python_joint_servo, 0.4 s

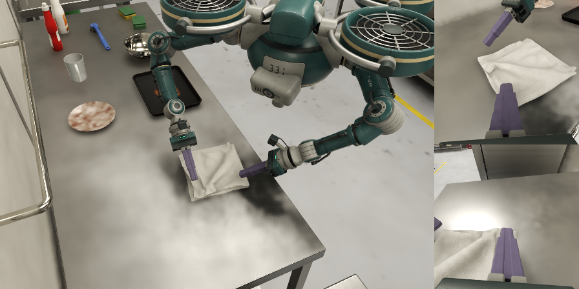R joints 46 71 -89 106 141 1 111, 382 -186 65, 63 56 -55, 59 -80 -13, 0. L joints 84 27 -133 104 119 9 136, 309 -45 60, 16 -79 -59, -98 -20 0, 0. Torso joints 630. Camera 1094 150 977, -67 -25 -70, -35 93 1
right.servo_j([0.812, 1.248, -1.549, 1.855, 2.461, 0.023, 1.937])
right.gripper.move(0.000)
left.servo_j([1.471, 0.473, -2.328, 1.814, 2.076, 0.160, 2.372])
left.gripper.move(0.000)
torso.move(0.630)

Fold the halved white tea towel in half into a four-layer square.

right.servo_j([0.789, 1.093, -1.500, 1.638, 2.384, -0.095, 1.819])
left.servo_j([1.403, 0.394, -2.318, 1.717, 2.081, 0.139, 2.361])
torso.move(0.631)
